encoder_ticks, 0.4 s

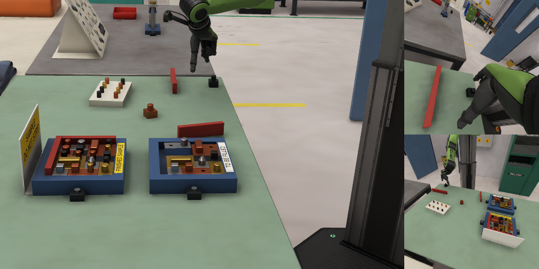R joints 28 27 51 -112 140, 404 -472 85, -1 -3 -100, -94 -34 2, 71, tips 15 -12 123, 15 104 124, 6 43 74, -10 40 66. Torso joints 932. Base. Camera 1647 640 558, -69 -61 -39, -67 74 4
2362,2360,2632,771,3646,71,15,-12,123,15,104,124,6,43,74,-10,40,66,932,0,0,2048

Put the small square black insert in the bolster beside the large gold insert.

2322,2364,2695,758,3614,53,15,4,124,14,92,125,6,43,75,-10,40,66,932,0,0,2048
